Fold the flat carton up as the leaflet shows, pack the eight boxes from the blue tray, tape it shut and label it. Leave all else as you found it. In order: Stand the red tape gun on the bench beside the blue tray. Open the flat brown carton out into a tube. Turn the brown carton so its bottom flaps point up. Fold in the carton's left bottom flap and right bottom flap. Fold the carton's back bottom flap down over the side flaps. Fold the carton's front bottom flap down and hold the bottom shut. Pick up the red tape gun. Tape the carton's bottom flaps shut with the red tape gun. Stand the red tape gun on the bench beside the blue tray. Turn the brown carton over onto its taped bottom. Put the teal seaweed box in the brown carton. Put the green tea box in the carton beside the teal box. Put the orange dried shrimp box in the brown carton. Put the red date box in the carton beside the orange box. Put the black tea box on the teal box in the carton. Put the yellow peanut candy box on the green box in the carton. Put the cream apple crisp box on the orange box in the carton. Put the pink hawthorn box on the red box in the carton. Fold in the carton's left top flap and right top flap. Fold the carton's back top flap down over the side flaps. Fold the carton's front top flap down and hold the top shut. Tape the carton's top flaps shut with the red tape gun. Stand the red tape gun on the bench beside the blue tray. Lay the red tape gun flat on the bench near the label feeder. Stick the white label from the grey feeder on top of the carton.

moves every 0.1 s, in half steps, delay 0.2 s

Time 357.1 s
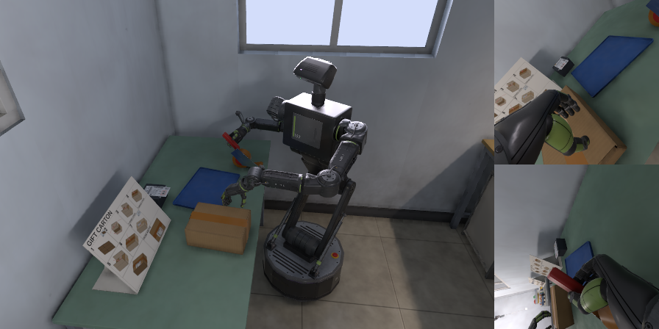C535 R470758677487482403421562498016t515532623i517563625m503563625r488562621l471560609e566748698 L482762541500600500588500453050t515486624i521421626m504421625r488420622l473418610e575712511

R461476454517468504500
R464476453517466504500t505540479i502472487r500494498e423480545
R468480454517468504500e421478538
R472482455516468506500e422480531
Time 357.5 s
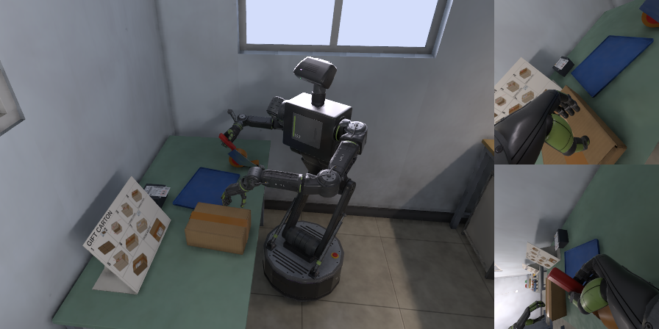C535 R463755669509493401421560488016t515532623i517563625m503563625r488563621l471560609e551746707 L482762541500600500589500453050t515486624i521421626m504421625r488420622l473418610e575712511

R474482457515468507500i498474489
R475482458516468506500
R478484461518470507500
R481486460516468509500
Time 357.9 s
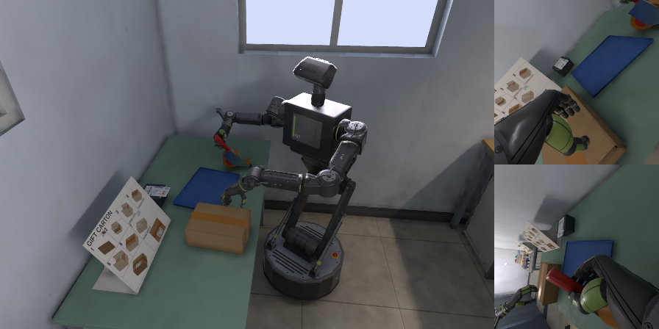C535 R457752660534506406422558476016t515531623i523562626m504563625r487563621l472561609e534741713 L482762541500600500588500453050t515486624i521421626m504421625r488420622l473418610e576712511

R484488463515468510500
R486490464514468512500
R487492466514468512500
R487492468515468513500
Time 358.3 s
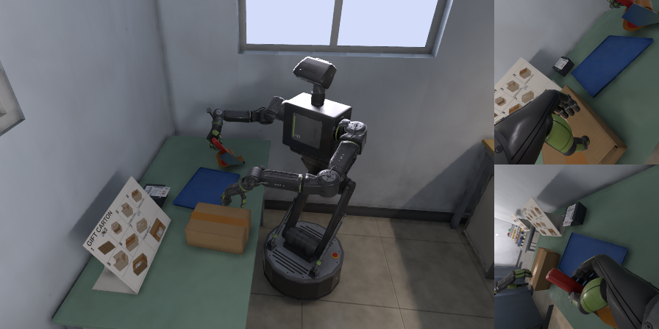C535 R453751652554519418426556464016t515531623i523562626m504563626r487563622l472561609e518737714 L482762541500600500588500453050t515486624i521421626m504421625r488420622l473418610e576712511

R489494473515470513500
R492498475512470513500
R495500475511468515500
R497498482509476511500
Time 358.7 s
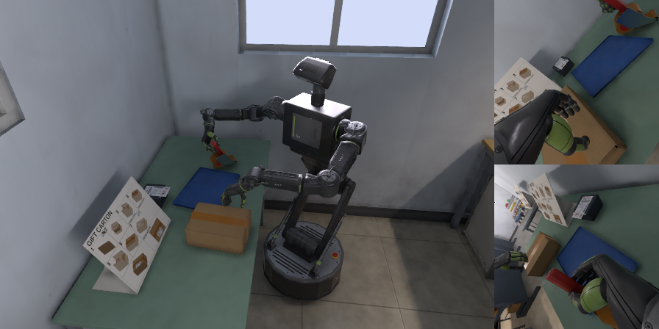C535 R450751646570532436431553452016t515531623i523562626m504563626r487563622l472561609e504731712 L482762541500600500588500453050t515486624i521421626m504421625r488420622l473418610e576712511

R501496493506488505500
Rt506541479r501492497l502496499
hold
hold
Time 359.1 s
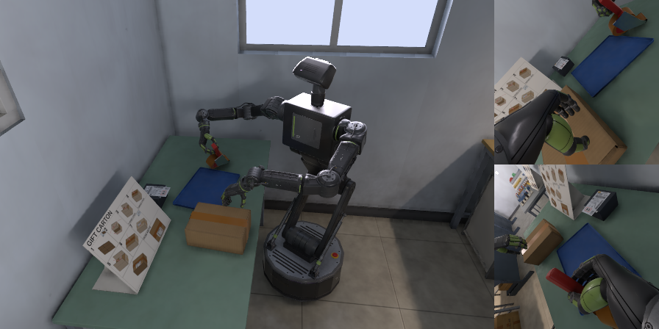C535 R449752643576540449435552444016t515531623i523562626m504563626r487563622l472561609e498729711 L482762541500600500588500453050t515486624i521421626m504421625r488420622l473418610e576712511

hold
R499500492506486508500
R496502483510472513500i496474488l500499500
R493504484510468516500
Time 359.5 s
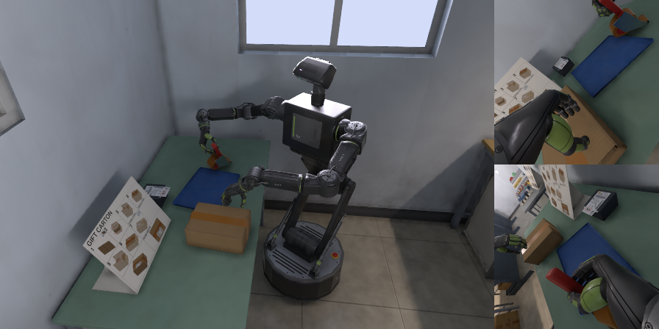C535 R449752643576540449436552444016t515531624i523562626m504563626r487563621l473558608e497728710 L482762541500600500588500453050t515486624i521421626m504421625r488420622l473418610e576712511

R496508489509468518500
R496510492507468519500
R497510495507468519500
R494514498506468518500e468464486
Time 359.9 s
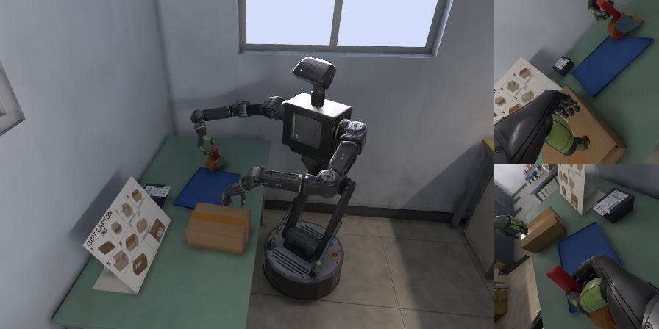C535 R448754641581552472445549432016t518531624i524562626m504562625r487560621l473558608e488721707 L482762541500600500588500453050t515486624i521421626m504421625r488420622l473418610e576712511

R493518499506468518500i495472487m501488494
R493518502506468518500
R495518503503468518500
R492516506502468520500t498540479r500499500
